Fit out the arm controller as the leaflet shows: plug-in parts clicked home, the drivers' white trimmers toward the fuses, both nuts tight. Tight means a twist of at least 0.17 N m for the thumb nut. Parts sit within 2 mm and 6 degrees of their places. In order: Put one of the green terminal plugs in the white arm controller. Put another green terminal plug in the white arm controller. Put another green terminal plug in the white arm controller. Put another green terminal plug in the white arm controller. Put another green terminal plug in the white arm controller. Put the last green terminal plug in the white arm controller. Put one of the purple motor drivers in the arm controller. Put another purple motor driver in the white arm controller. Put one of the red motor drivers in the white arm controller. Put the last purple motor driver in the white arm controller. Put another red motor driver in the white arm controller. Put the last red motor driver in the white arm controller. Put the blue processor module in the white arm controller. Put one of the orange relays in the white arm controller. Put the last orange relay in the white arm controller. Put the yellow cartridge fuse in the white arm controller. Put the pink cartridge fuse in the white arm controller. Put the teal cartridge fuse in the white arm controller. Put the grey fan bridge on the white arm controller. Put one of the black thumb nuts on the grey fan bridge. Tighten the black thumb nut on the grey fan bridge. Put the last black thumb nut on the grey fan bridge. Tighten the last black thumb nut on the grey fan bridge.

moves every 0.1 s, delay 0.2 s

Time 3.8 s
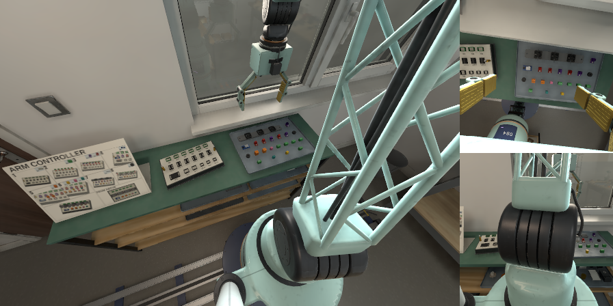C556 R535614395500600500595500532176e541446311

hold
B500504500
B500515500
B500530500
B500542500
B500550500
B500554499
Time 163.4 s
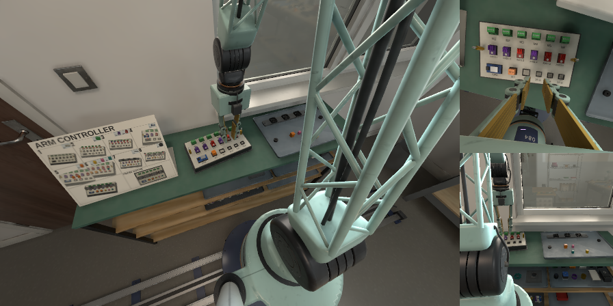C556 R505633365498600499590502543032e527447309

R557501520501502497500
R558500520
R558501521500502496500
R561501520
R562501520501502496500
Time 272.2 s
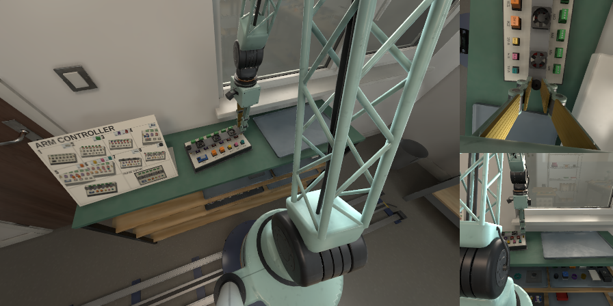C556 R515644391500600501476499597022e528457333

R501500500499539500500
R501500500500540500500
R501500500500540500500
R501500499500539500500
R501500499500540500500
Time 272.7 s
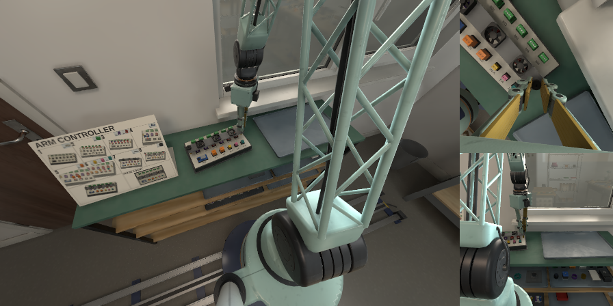C556 R515644391500600500550500587022e528457333

R501499499500540500500
R501499499499539500500
R500499499499539500500
R500499499499540500500
R500499499500540500500
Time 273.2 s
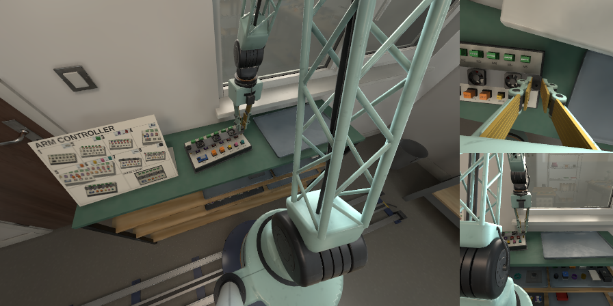C556 R515644391500600500596500528022e528457333

R500499499500540500500
R500499499499540500500
R500499499499540500500
R500499499500539500500
R500499499500540500500
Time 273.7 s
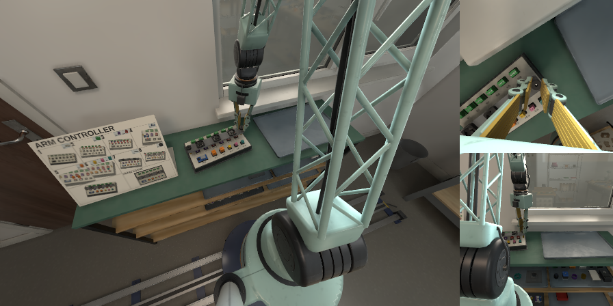C556 R515644391500600500588500453022e528457333

R500499499499540500500
R500499499500540500500
R500499499500539500500
R499499499499539500500
R499499499500540501500
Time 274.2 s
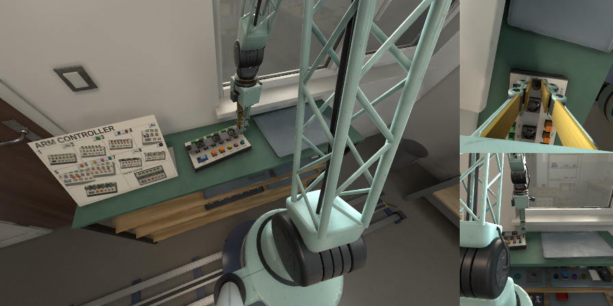C556 R515644391500600500532500405022e528457333

R500499500500540501500
R500499500500540500500
R499499500500539500500
R499499500500539500500
R500499500500540501500
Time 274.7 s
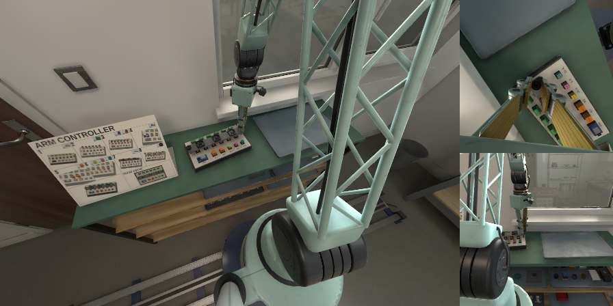C556 R515644391500600500457500410022e528457333

R500499500500540501500
R500499500500536501500
R499499500500521500500
hold
R500499500500501500500
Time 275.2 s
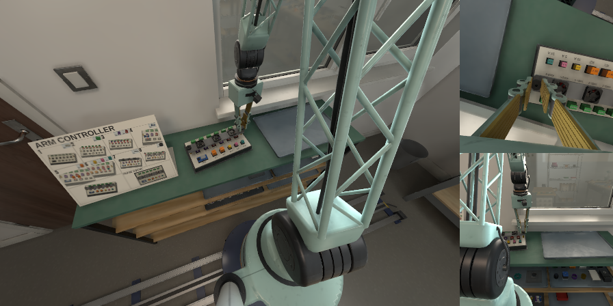C556 R515644391500600500412500453022e528457333

hold
hold
R500499500500500500510
R500499500500500500509
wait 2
R500500500500496500500
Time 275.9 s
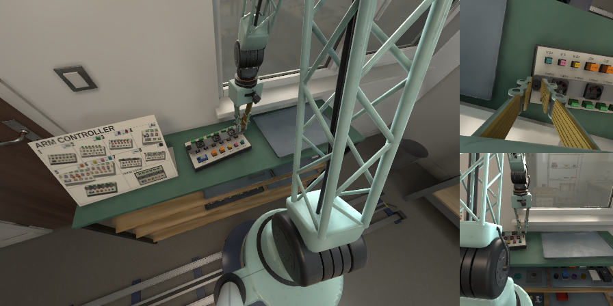C556 R515644391500600500411500454030e528457333

R500501500500482500500
R500501500500468500500
R500501500500461500500
R500500500500460500500
R500500500500461500500
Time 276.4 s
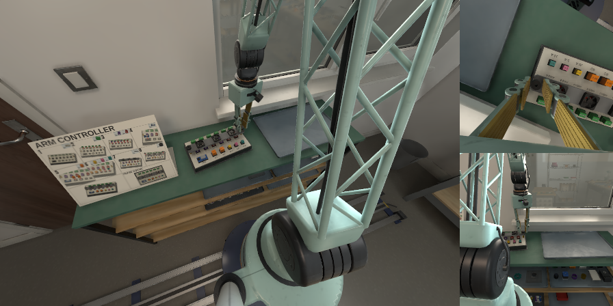C556 R515644391500600500431500428031e528457333

R500500500500461500500
R500500500500461500500
R500500500500461500500
R500500500500461500500
R500500500500460500500
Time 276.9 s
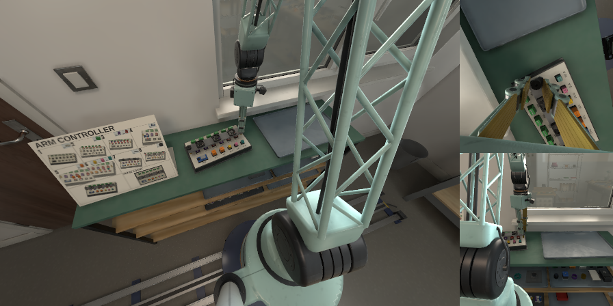C556 R515644391499600500500500400031e528457333

R500500500500459500500
R500500500500459500500
R500500500500460500500
R500500500500460500500
R500500500500460499500
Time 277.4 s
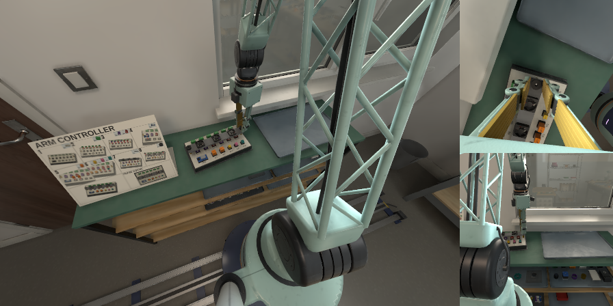C556 R515644391499600500570500429031e528457333

R500500500500459499500
R500500500500459500500
R500500500500460500500
R500500500500460500500
R500500500500460500500
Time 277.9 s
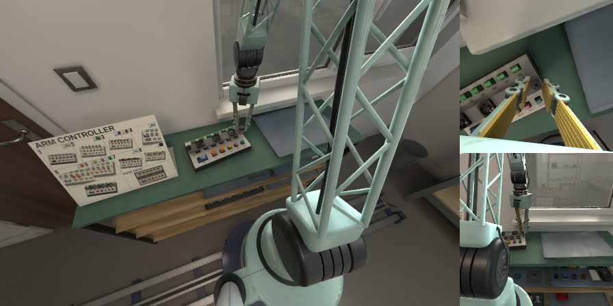C556 R515644391500600500600500499031e528457333

R500500500500459500500
R500500500500459500500
R500500500500460500500
R500500500500460500500
R500500500500460500500
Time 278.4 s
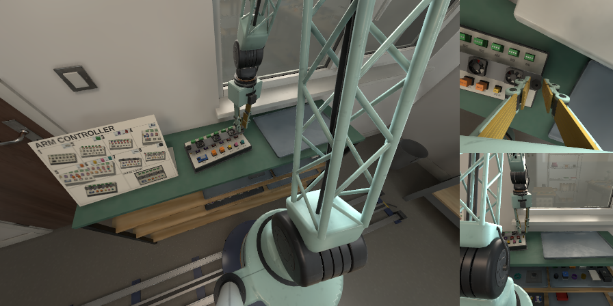C556 R515644391500600500571500570031e528457333

R500500500500461500500
R500500500500461500500
R500500500500461500500
R500500500500461500500
R500500500500461500500
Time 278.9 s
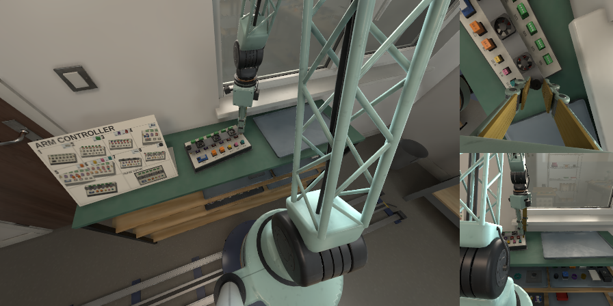C556 R515644391500600500503500600031e528457333

R500500500500461500500
R500500500500461500500
R500500500500461500500
R500500500500462500500
R500500500500461500500
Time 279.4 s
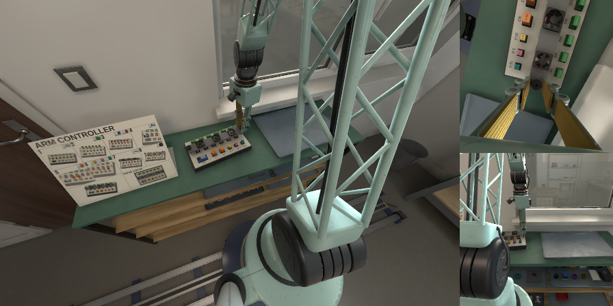C556 R515644391500600500433500574031e528457333

R500500500500467500482
R500500500500483500500
hold
hold
hold
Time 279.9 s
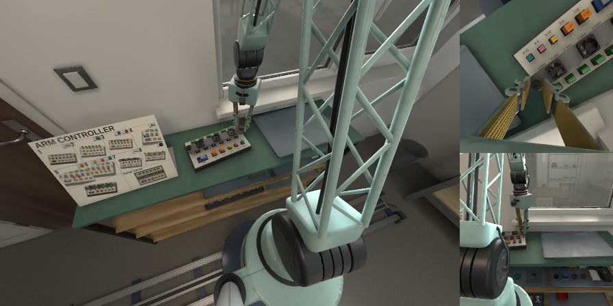C556 R515644391500600500405500530024e528457333

hold
hold
hold
R500499500500517500500
R500499500500533500500
R500499500500539500500
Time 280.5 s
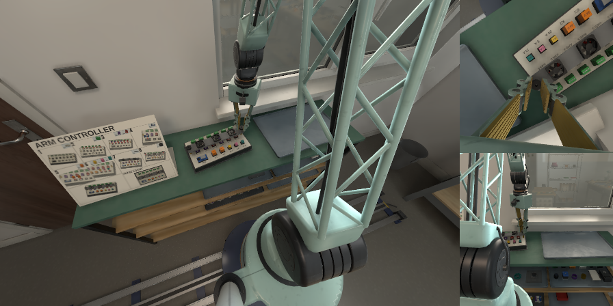C556 R515644391500600500409500540022e528457333

R500499500500539500500
R500499500500539500500
R500499500500539500500
R500499500500539500500
R501499500500539500500
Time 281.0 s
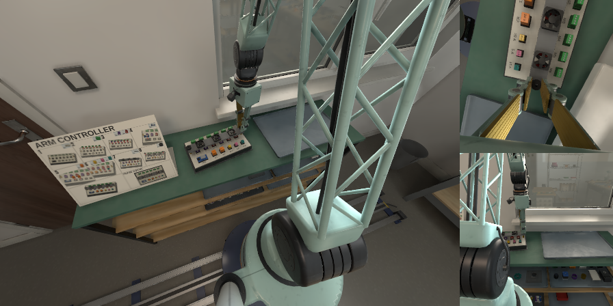C556 R515644391500600500461500592022e528457333

R501499500500540500500
R500499500500539500500
R500499500500539500500
R500499500500539500500
R501499500500539500500
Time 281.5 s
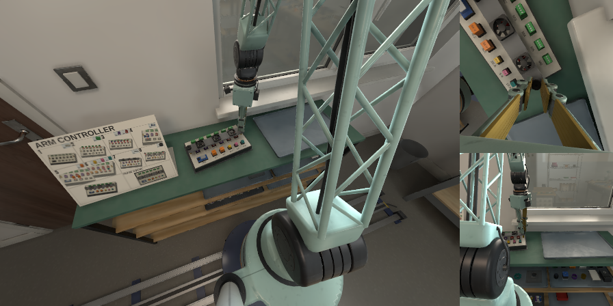C556 R515644391500600500535500594022e528457333

R500499499500540500500
R500499499500540500500
R500499499500540499500
R501499499500541500500
R500499499500541500500
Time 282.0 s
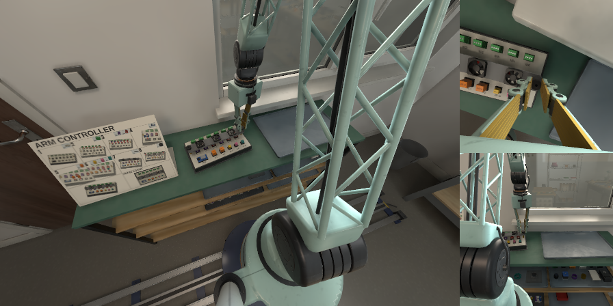C556 R515644391500600500590500543022e528457333

R500499499500540500500
R500499499499540500500
R500499499499541500500
R500499499500541500500
R500499499500540500500
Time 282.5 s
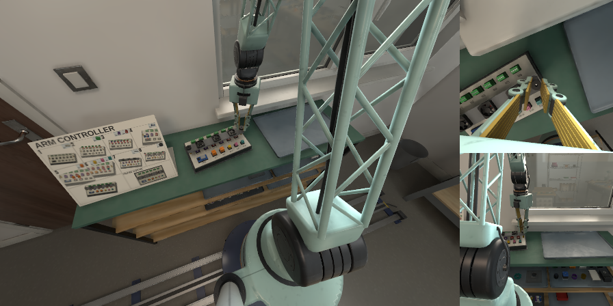C556 R515644391500600500594500467022e528457333

R500499499499541500500
R500499499500541500500
R500499499500541500500
R500499499499540500500
R500499500500540501500
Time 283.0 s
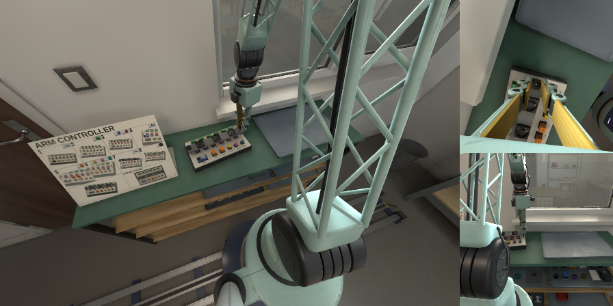C556 R515644391500600500543500410022e528457333

R500499500500540500500
R500499500500540500500
R500499500500539500500
R500499500500539500500
R500499500500539500500
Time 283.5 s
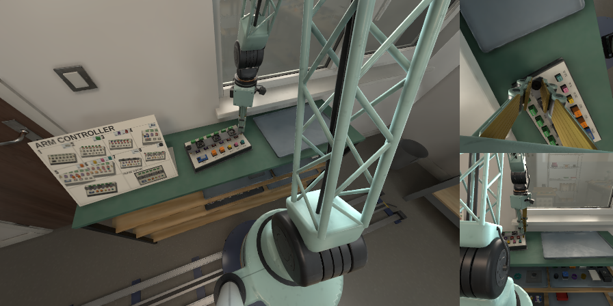C556 R515644391500600500468500405022e528457334

R500499500500539500500
R500499500500539500500
R500499500500534500500
R500499500500519500500
hold
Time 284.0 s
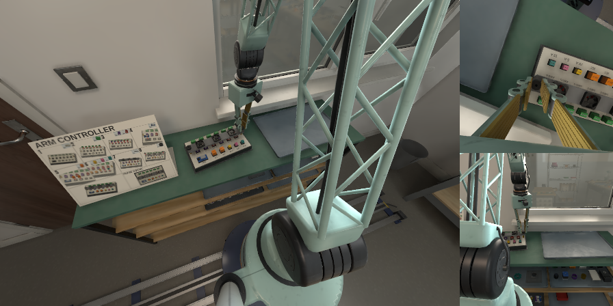C556 R515644391500600500413500450022e528457333

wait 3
R500498500
hold
hold
R500498500500500500510
R500498500500500500509
hold
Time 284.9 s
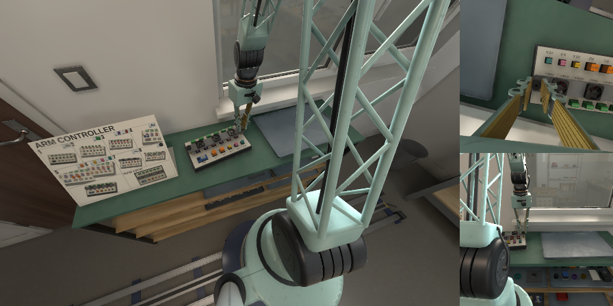C556 R515644391500600500411500454022e528457333

hold
R500500500500495500500
R500501500500480500500
R500501500500467500500
R500501500500462500500
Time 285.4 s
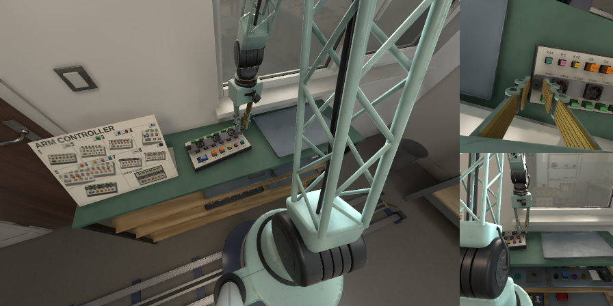C556 R515644391500600500415500448031e528457333

R500500500500460500500
R500500500500460500500
R500500500500461500500
R500500500500461500500
R500500500500461500500
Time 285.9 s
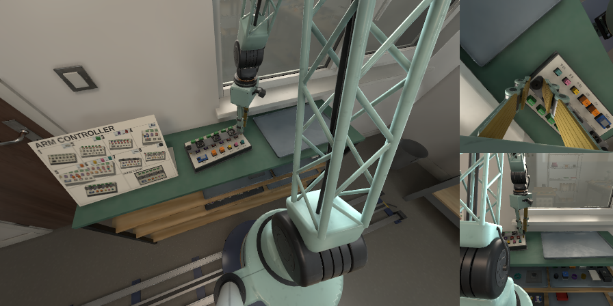C556 R515644391500600500472500404031e528457333

R500500500500461500500
R500500500500460500500
R500500500499460500500
R500500500499460500500
R500500500500460500500
